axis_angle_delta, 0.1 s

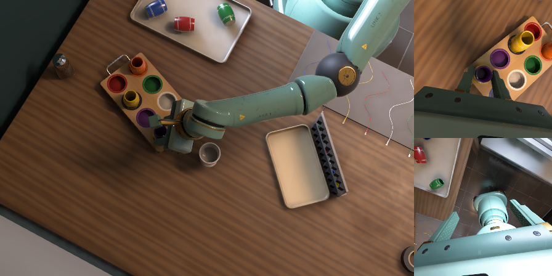R 412 17 230, 0 0 -100, 0 -100 0, 110. L 680 493 43, 47 -17 -86, -33 -94 0, 37. Camera 680 843 1324, -8 -24 -97, -99 16 4

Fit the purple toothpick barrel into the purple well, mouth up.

right position: 0.0 0.0 0.0
left position: 0.0 -0.1 1.9; rotation: 0.43 -0.89 0.15 0.1; gripper: 0.0
